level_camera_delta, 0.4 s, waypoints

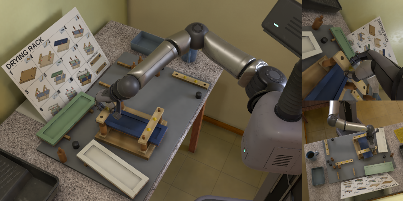R -150 914 753, 3 99 12, -91 -2 41, 22, tips 13 22 104, 20 56 105, 6 56 105, -8 36 47. Base. Camera 1055, 1 75 66, 100 -1 0

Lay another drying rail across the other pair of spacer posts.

R500512500501500500485t502523491i499488497m499489495r500500500 B500500500
